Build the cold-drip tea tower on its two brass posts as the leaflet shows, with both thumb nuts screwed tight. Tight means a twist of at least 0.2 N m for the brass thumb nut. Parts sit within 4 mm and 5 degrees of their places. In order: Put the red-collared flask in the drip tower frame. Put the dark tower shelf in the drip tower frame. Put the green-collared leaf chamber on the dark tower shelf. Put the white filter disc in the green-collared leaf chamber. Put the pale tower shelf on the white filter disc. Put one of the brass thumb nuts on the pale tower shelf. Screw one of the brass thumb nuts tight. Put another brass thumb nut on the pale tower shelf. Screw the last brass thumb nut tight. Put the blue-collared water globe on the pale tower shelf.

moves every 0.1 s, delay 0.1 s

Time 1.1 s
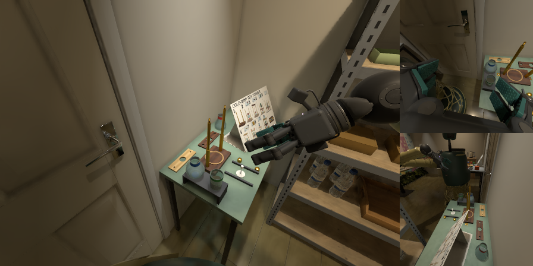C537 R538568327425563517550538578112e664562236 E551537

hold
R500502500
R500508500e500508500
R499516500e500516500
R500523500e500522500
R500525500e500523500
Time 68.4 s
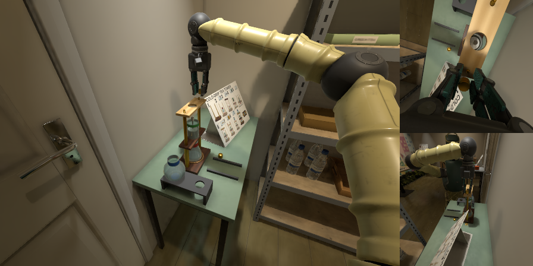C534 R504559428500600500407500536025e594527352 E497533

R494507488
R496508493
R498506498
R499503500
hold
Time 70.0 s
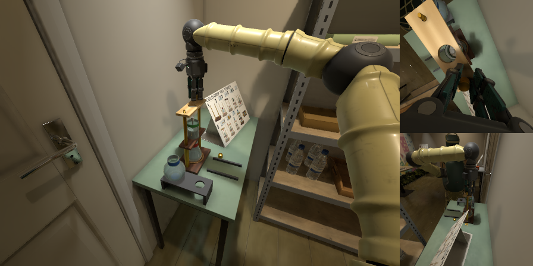C534 R500564426500600500474500597025e591522351 E497533

R501502506500555500500
R502502506500555500500
R504502505500556500500
R505502504500556500500
R506502502501555500500
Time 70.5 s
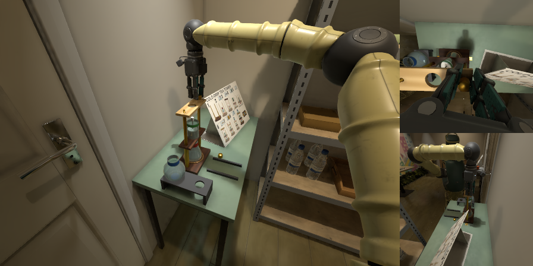C534 R500564430500600500569500572025e586515348 E497533

R506502501500555499500
R506502500500555499500
R506502498500555499500
R506502497500555500500
R505502495500556500500
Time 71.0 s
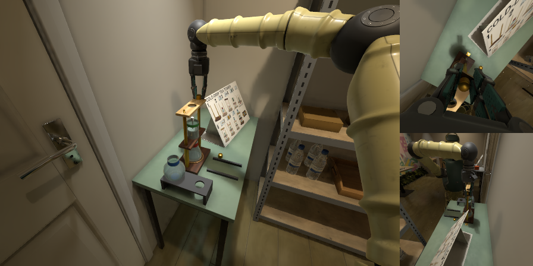C534 R504564432500600500597500477025e585507343 E497533

R505502494500556499500
R503502493500555499500
R502501492499555500500
R500501492499555500500
R499501492500555500500
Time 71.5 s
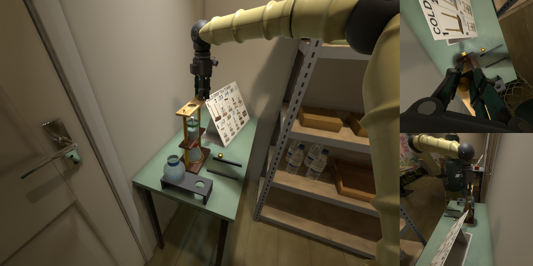C534 R507564429499600500529501404025e582497335 E497533

R498501492500555499500
R497501492499552500500
R497501495499534500500
hold
hold
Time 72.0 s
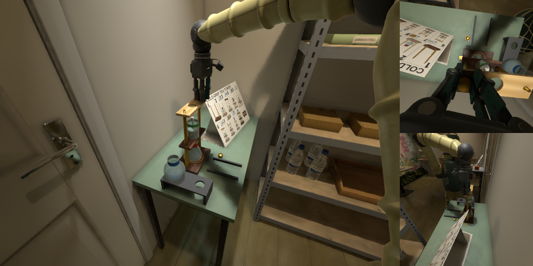C534 R507564425500600500443500418025e574488328 E497533

R499501499500500500500
hold
R499501499499500500513
hold
hold
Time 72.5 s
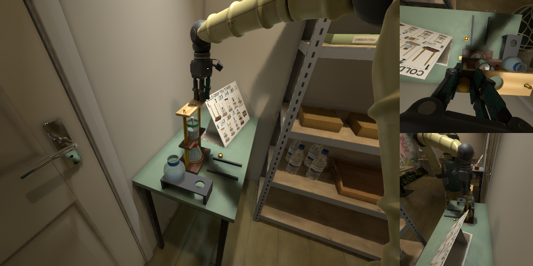C534 R507564425500600500441500419033e573488327 E497533

hold
R500500500500498500500
R499500503500479500500
R499500506500457500500
R498500507500448500500
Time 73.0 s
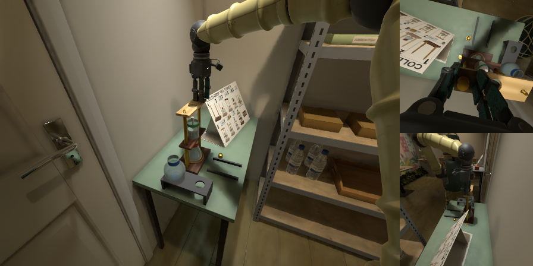C534 R506564426500600500470500405038e577491331 E497533

R496500506500446500500
R494499503500445500500
R495500501500445500500
R496500499500445500500
R496500498500445500500
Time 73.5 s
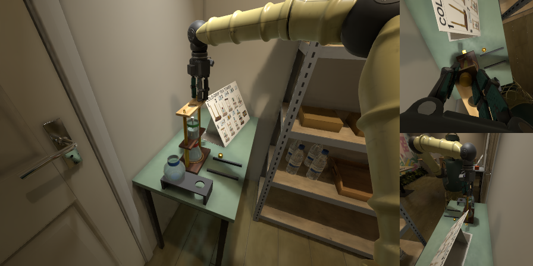C534 R504564428500600500559500419038e582500337 E497533

R497500498500446500500
R499500499500446500500
R500500500500445500500
R499500500500445500500
R499500500499446500500
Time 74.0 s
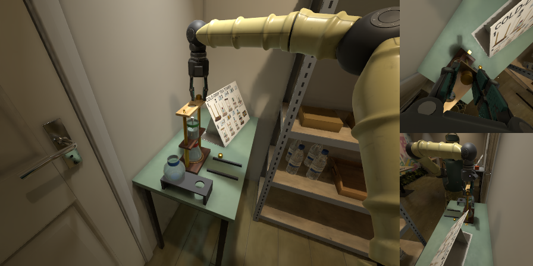C534 R503564427500600500599500510038e588509343 E497533

R500500499499447500500
R500500500500448500500
R500500500500448500500
R499500500500448500500
R499500500500448500500
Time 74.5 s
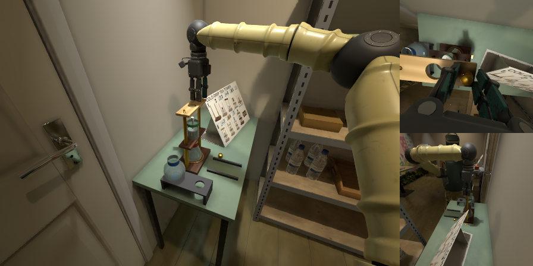C534 R503564427500600500545500589038e592518348 E497533

R500500499500448499500
R500500500500448499500
R500500500500448500500
R499500500500448500500
R500500500500448500500
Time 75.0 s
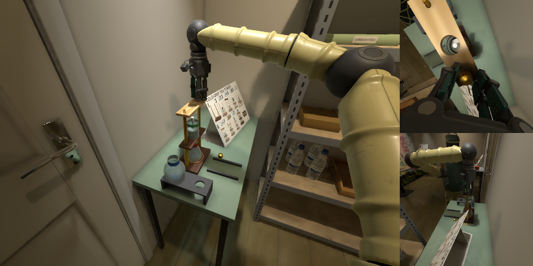C534 R503564427500600500450500586038e594525351 E497533

R500500500500448500500
R500500500500448499500
R500500499500448499500
R499500499500448500500
R499500500500448500500
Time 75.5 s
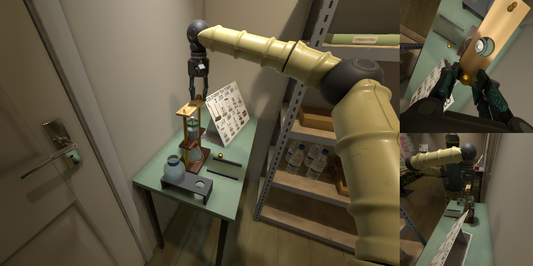C534 R503564427500600500400500495038e595532354 E497533

R500500500500453499500
R499500500500472499500
R499500499500491500500
R500500500
hold
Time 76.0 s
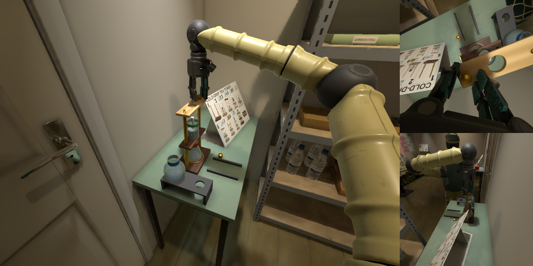C534 R503564427500600500412500452038e595535355 E497533

R499500500500500500462
hold
hold
hold
R499499499500505500500
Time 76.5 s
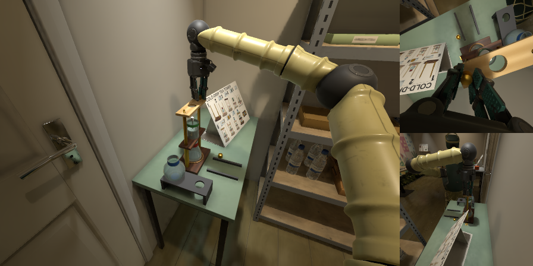C534 R503564427500600500412500453023e595535355 E497533

R499499499500524500500e500491496
R499500499500543500500
R499500499500551500500
R499500499500552500500
R499499499500552501500
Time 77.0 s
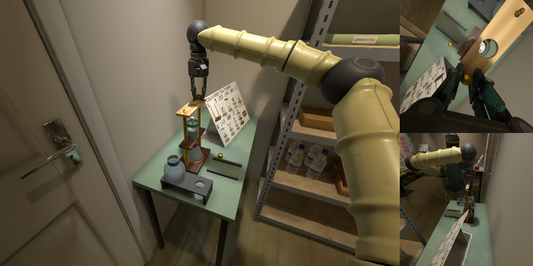C534 R503565427500600500401500515023e594530354 E497533

R499499499500553501500
R499499499500553500500
R499499499500552500500
R499499499500552501500
R499499499500552501500
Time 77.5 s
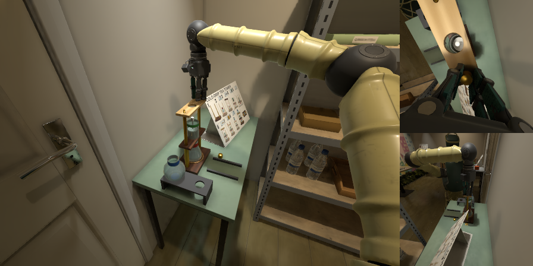C534 R504565427500600500458500591023e593524351 E497533

R499499499500552500500
R499499499500552500500
R499499499500552500500
R499499499500552500500
R499499499500552500500
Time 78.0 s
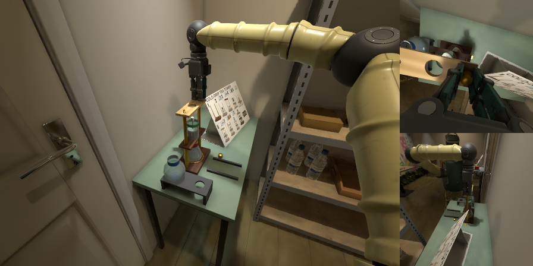C534 R503565427500600500553500585023e591516347 E497533

R499500499500553500500
R499500499500553500500
R499500499500553500500
R499500499500554500500
R499500499500555500500
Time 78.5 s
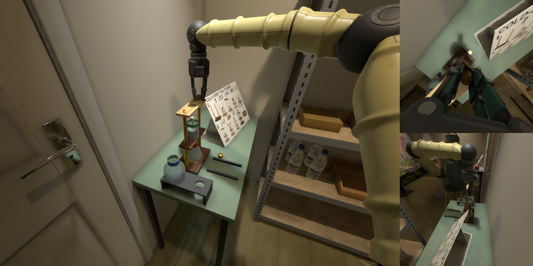C534 R503565427500600500600500500023e587508343 E497533

R499500499500555500500
R499500499500555500500
R499500499500555500500e482479486
R499500499500555499500
R499500499500555499500
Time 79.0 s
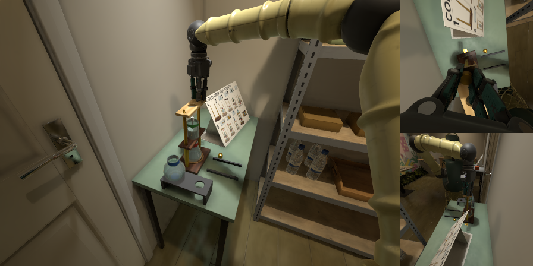C534 R503564428499600500550500414023e581498336 E497533

R499500499500555499500
R499500499500555500500
R499500499500554500500
R499500499500546499500
R499500499500525499500
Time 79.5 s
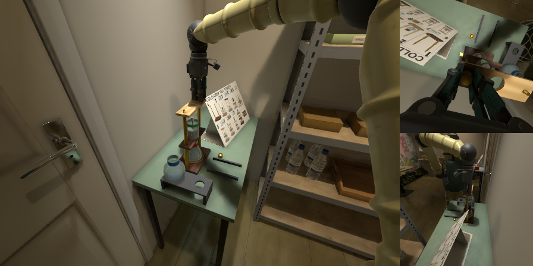C534 R503564428499600500452500412023e570489329 E497533

hold
hold
R499500499500500500515
hold
hold
hold
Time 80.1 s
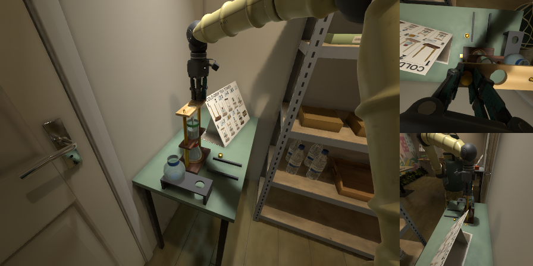C534 R503564427500600500440500420022e567487328 E497533

hold
hold
R501499500500498500500
R500499500500481500500
R500500500500459500500
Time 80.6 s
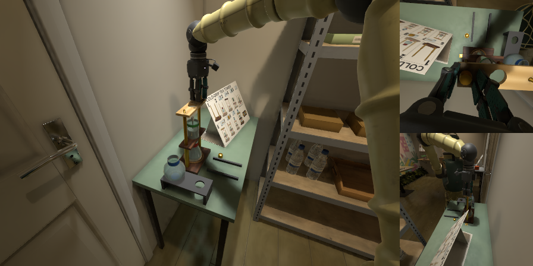C534 R503564427500600500441500419038e567487328 E497533

R500501500500448500500
R500500500500445500500
R499499499499445500500
R500500500499445500500
R500501500500445500500
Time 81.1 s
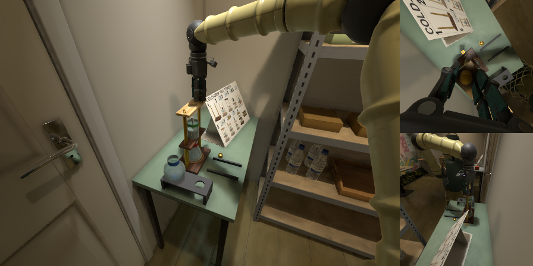C534 R503564427500600500529500404038e578495334 E497533

R500500500500446500500
R499499500500446500500
R499500500500445500500
R500500500500445500500
R500500499500445500500
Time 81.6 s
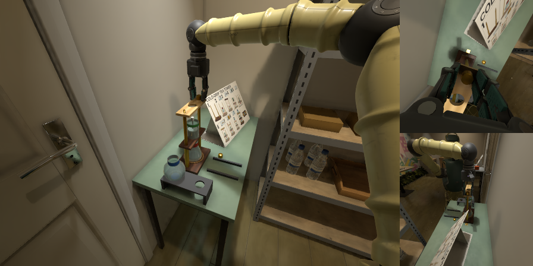C534 R503564427500600500599500487038e587507342 E497533

R499500499500446500500
R500500500499448499500
R500500500499448499500
R499500500500448500500
R500500500500448500500
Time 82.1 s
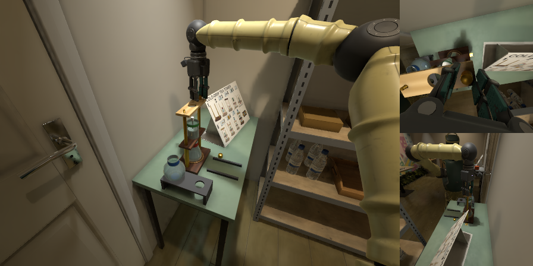C534 R503564427500600500563500577038e591516347 E497533

R500500500500448500500
R499500500500448500500
R499500499500448500500
R500500500500448500500
R500500500500448499500
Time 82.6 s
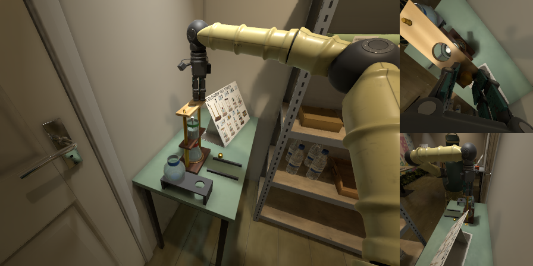C534 R503564427500600500480499598038e593522350 E497533

R500500500500448499500
R499500500500448499500
R500500500499448500500
R500500500499448500500
R500500499500448500500
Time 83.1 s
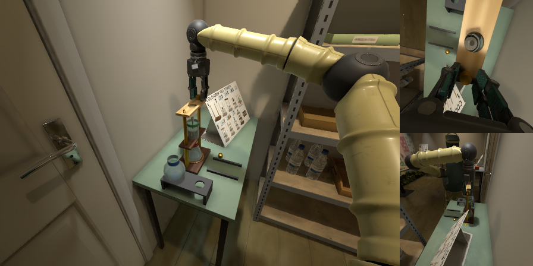C534 R503564427500600500407500536038e594528353 E497533

R499500499501448500500
R499500500500451499500
R500500500500469499500
hold
hold
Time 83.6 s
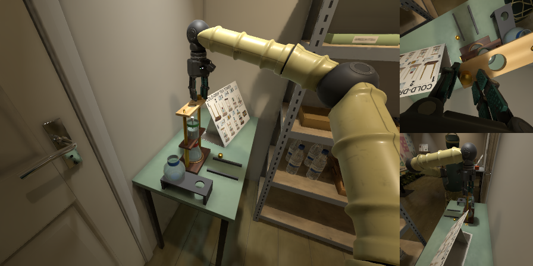C534 R503564427500600500412500453038e595533355 E497533

hold
hold
hold
R499500500500500500462
R499500500
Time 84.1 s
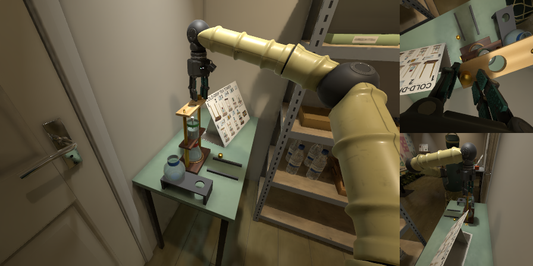C534 R503564427500600500412500453034e595533355 E497533

hold
hold
R499499499500512500500e499492497
R499499499500533500500
R499500499500547500500
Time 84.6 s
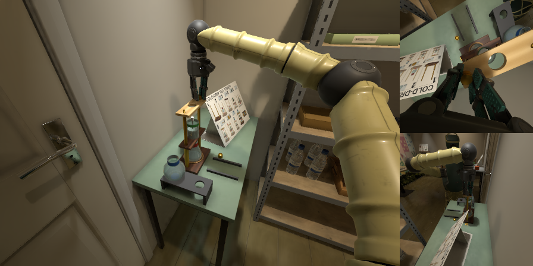C534 R503564427500600500406500466023e594532354 E497533

R499499499500552500500
R499499499500553500500
R499499499500553500500
R499499499500552501500
R499499499500552501500
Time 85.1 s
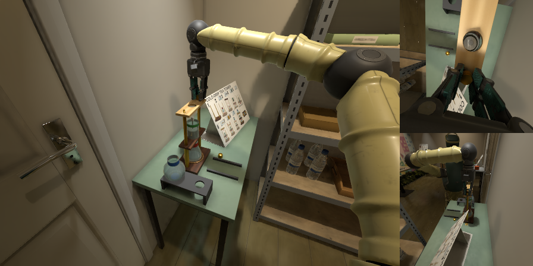C534 R503564427500600500419500558023e594526352 E497533

R499500499500553500500
R499500499500553500500
R499500499500552500500
R499500499500552500500e494482491
R498500499500553500500
